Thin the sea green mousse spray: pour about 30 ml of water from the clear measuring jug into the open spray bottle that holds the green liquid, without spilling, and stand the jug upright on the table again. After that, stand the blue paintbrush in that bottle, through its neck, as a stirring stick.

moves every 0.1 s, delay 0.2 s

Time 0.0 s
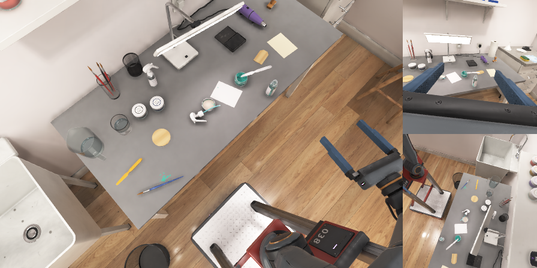C571 R607683318461526588592504539128e556603220

hold
R500501500
R499505500e499506501
R499511501e498512503
R499517501e497518504
R500521500e498520506
R499525500e501521507
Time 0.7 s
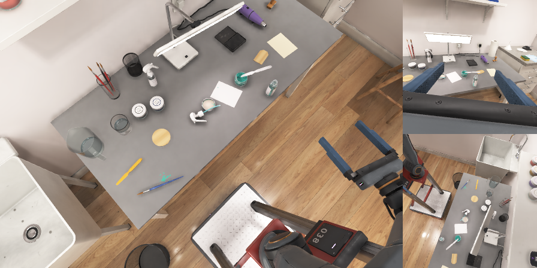C571 R607686318461526588592504539128e556607221

R500525501e501520507
R499523502e499521506
R498522503e497521505
R497522504e497521505
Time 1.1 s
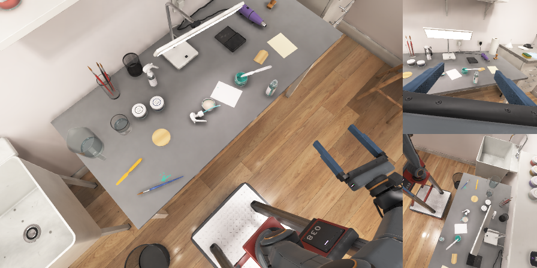C571 R607698318461526588592504539128e556616224

R497520504e495521504
R496520504e495521504
R496520504e494521504
R496521504e495521504
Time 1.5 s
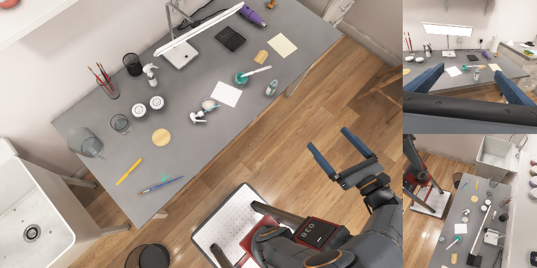C571 R605706320461526588592504539128e554625226

R496521504e495521504
R496521505e496521504
R496521505e495521504
R496521504e495521504
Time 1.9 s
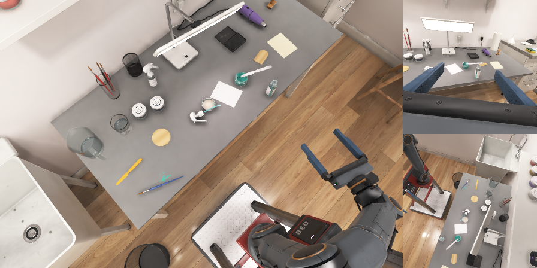C571 R604715321461526588592504539128e553634228

R496520504e495521504
R496521504e495521504
R496521504e495521504
R496521504e495521504
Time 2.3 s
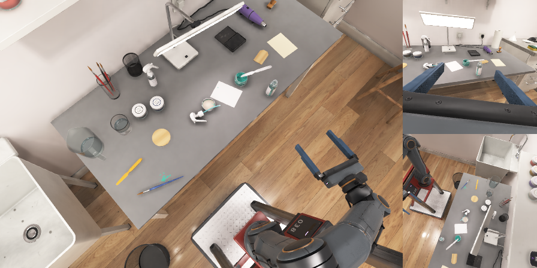C571 R602724323461526588592504539128e551643230

R496517504e493521503
R497513503e492520502
R499507501e494512501
hold
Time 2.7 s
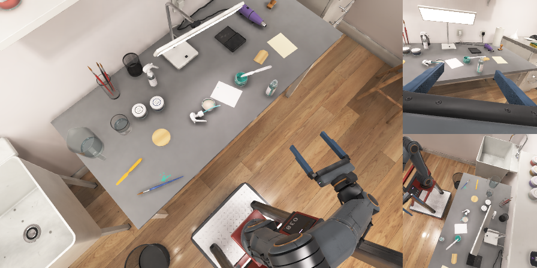C571 R600732325461526588592504539128e548652231

hold
hold
hold
R495501502500499500500
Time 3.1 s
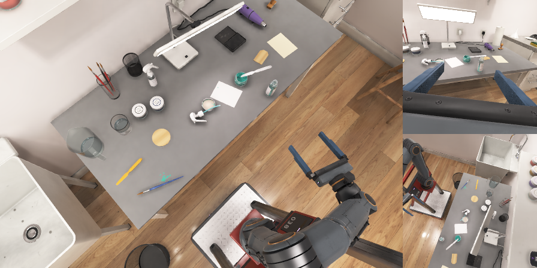C571 R600733325461526588592504539128e548653231

R489501505500497500500
R477503510500494499500
R465505514500491498500
R454506518500489498500
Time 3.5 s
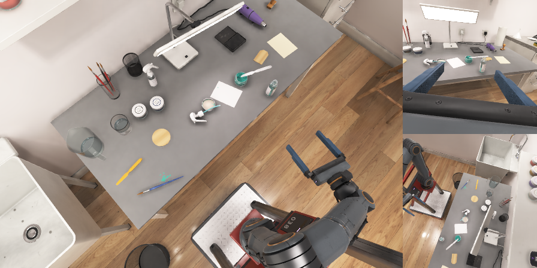C571 R595734327457526587590503543128e548653231

R449506519500487498500
R446506519500487498500
R446506518500487498500
R445506516500487498500
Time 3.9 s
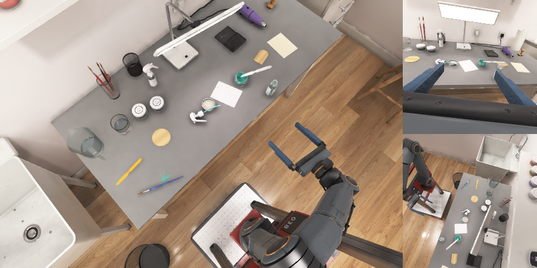C571 R574736336444528578581501558128e548653228

R445506514500488498500
R445505513500488498500
R445505512500488498500
R445506512500488498500
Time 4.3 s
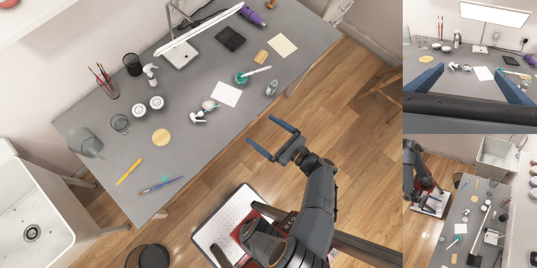C571 R548739343430530565568498574128e551653227

R444506510500488498500
R445506509500488498500
R445505508500488498500
R445505508500488498500
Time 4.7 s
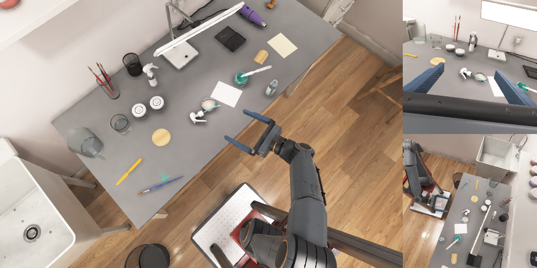C571 R525742348421533552554497584128e554652231

R444506506500488498500
R444506505500488499500
R444506505500488499500
R444506504500488498500
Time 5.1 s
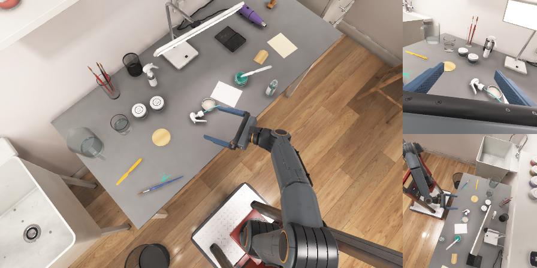C571 R504744350415535539540496591128e556652240

R445506503500488498500
R445505502500487498500
R444506502500487498500
R444506502500487498500
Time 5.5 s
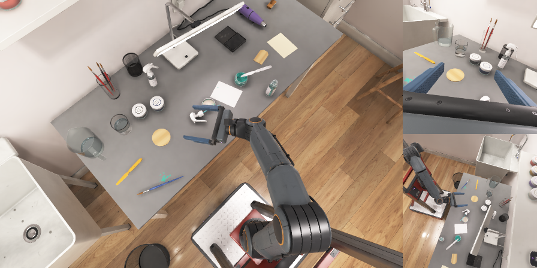C571 R480746352411538523523495597128e553654252

R445506501500487499500
R445506500500487498500
R445507500500486498500
R445507499500486498500
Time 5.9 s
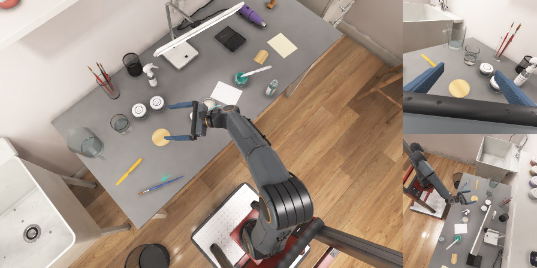C571 R457749352409541506504495600128e546658266

R446507499500486498500
R445506498500486498500
R445507499499486498500
R446507498500486498500
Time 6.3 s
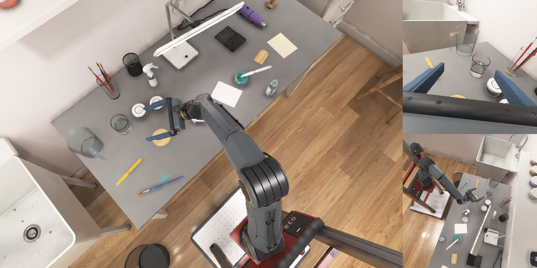C571 R433752352412545487483495598128e534665279

R447507497500485498500
R447507497500485498500
R447508497500484498500
R447507496500484498500
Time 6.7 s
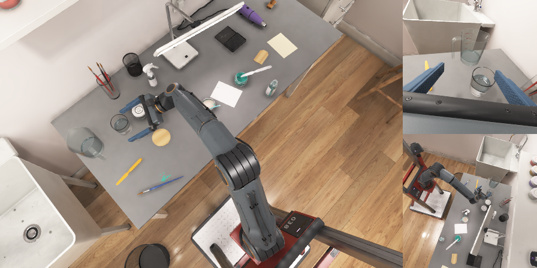C571 R410755351419548467461497592128e519677292

R448508496499484498500
R454507496499485499500
R461506497500487499500
R471503498500491500500
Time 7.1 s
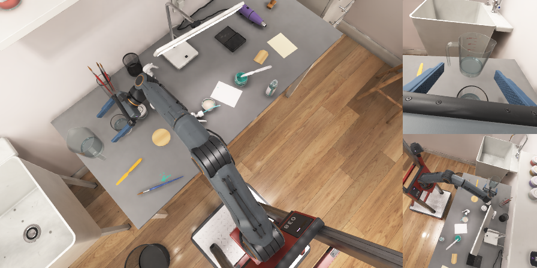C571 R389759349431551448440500580128e501700304

R482502499500495500500
R492499500
R497499500
R500499500500500501500
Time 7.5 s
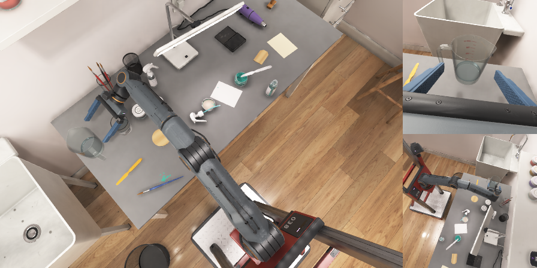C571 R380760348437552442433501574128e493716308

hold
hold
R498500499
R496502496500501500500
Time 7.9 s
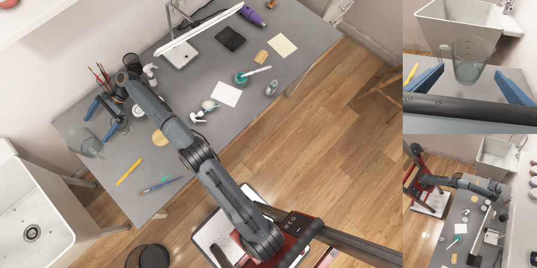C571 R380760348437551442433500574128e493716308

R492505491
R488507486500502500500
R486511485
R486510486
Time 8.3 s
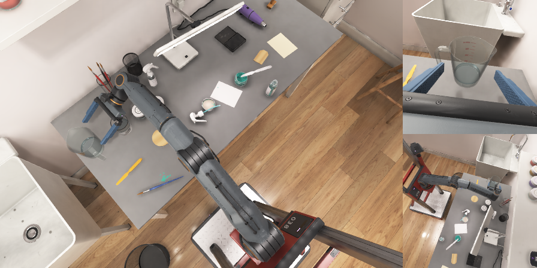C571 R377762345436551443434500575128e492714306

R486511488
R486511487
R486512487
R486511488
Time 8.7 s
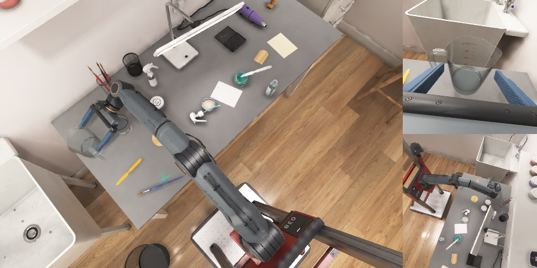C571 R371767339435551444434500575128e489714303

R487510489
R490508491
R493506493
R494504494
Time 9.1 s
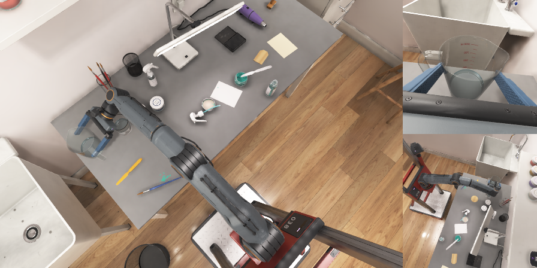C571 R366771334435551443434500575128e486716301

R495503496
hold
R500500500
R501499500500500500493
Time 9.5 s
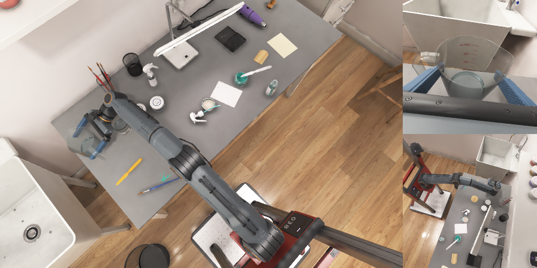C571 R364773333435551444434500575128e485717301

hold
R500500500
hold
R500500500500500500493
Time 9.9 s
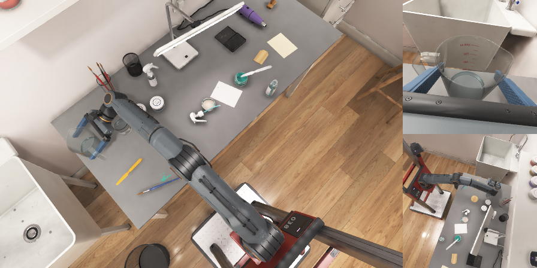C571 R364772333435551444434500575121e485717301

hold
hold
R500498500
R501495500500500500493
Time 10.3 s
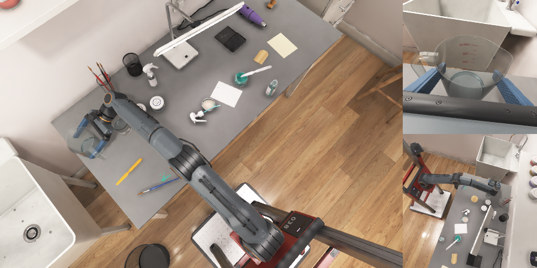C571 R364773333435551444434500575120e485717301

R502489499500500500504
R504481497
R506473496
R507468496
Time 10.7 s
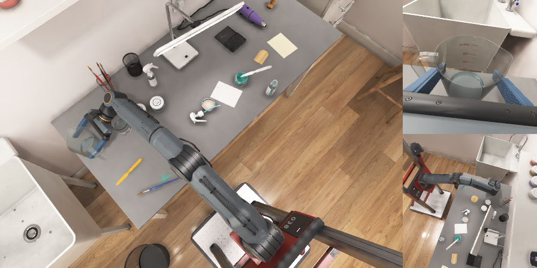C571 R364769332435551444434500575120e486714300

R507466496
R507467495
R507470495
R506475497
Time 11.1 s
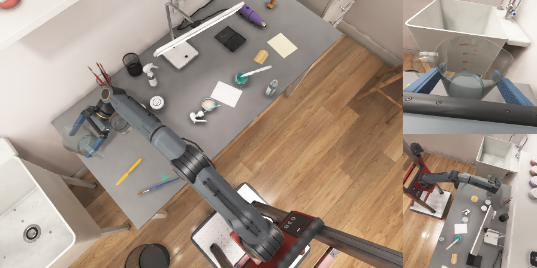C571 R367755330435552444434500575120e489706297

R503483498
R502490499
R501496499
hold
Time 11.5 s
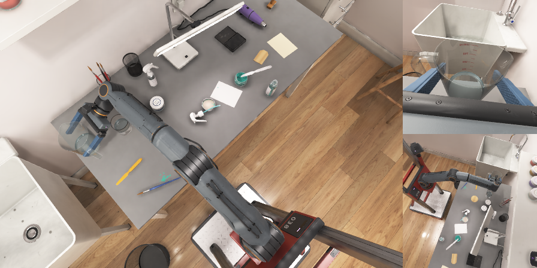C571 R369748329435552444434500575120e490702296

hold
hold
R502498501
R505497502500502500500
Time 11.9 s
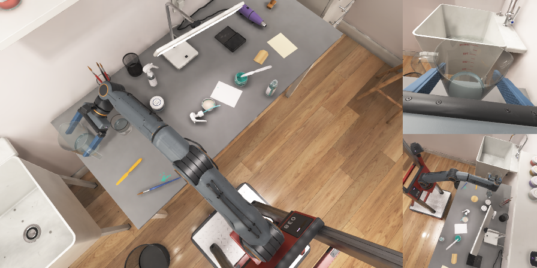C571 R369747329435551444434500575120e491702296

R508496503500503500500
R513493505500505500500
R519491507500507500500
R528487510500509500500
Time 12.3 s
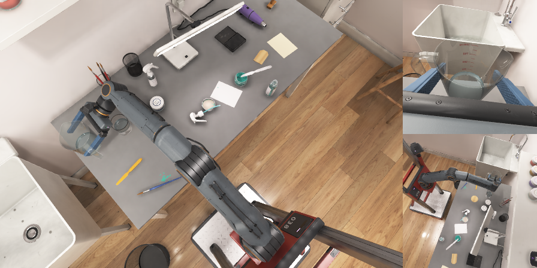C571 R372746330433551446438500578120e494697294

R534486512500511500500
R540484515500513500500
R544483516500515499500
R548484518500516499500
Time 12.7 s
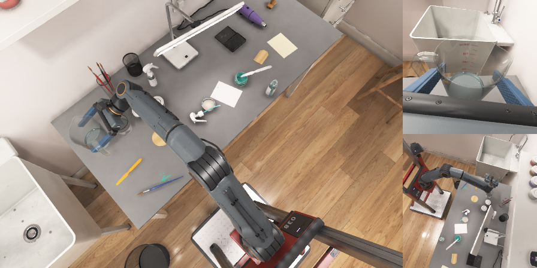C571 R388740336423551460454500589120e507681288

R549485518500517499500
R550485519500517500500
R551487519500517500500
R552488520500518499500
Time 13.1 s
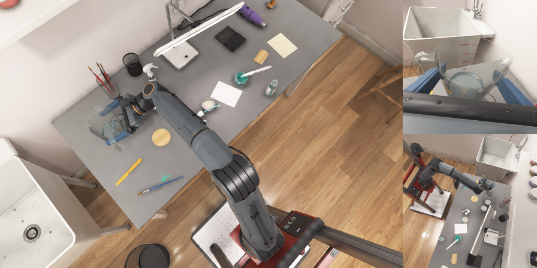C571 R406734343417551478475500597120e525666277

R552489519500518499500
R552490519500517499500
R552493520500517500500
R553494520500518500500
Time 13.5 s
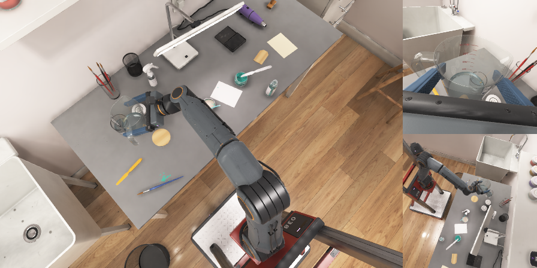C571 R429730351414551501500500600120e539658264

R553494520500518500500
R553495520500518499500
R554497520499518499500
R554499520499518500500
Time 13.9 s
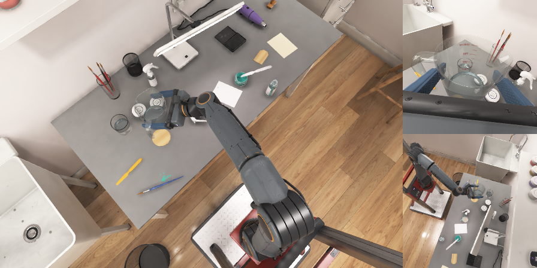C571 R454728360418551526530499595120e548654251

R555500521498519501500
R555501520498519501500
R555502519497518501500
R554504519496518502500
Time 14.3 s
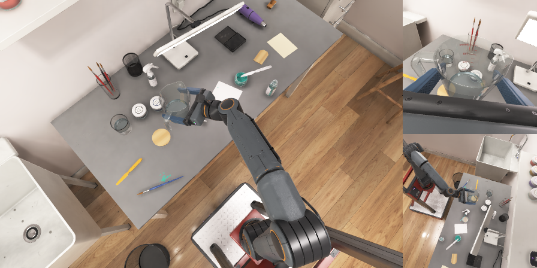C571 R475728367426551544552502586120e554653241

R554505520496518503500
R554507519495518503500
R554508519494518504500
R554509519495518505500
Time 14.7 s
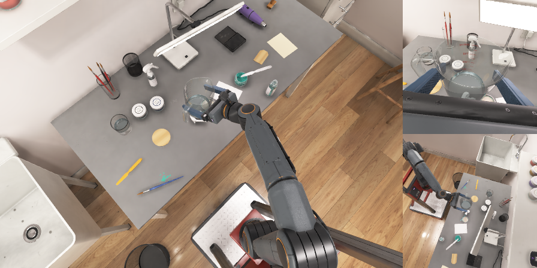C571 R501731376438551560574511567120e555652237

R554510519495518505500
R554512518495518505500
R554513519495518506500
R552514518496517507500
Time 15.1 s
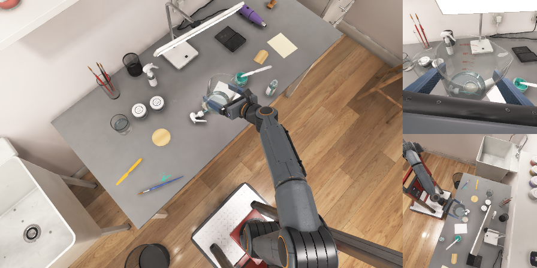C571 R525736383451552570587521545120e556652237

R550516517496516508500
R546517516495515509500
R542517515495514510500
R534516512495511512500
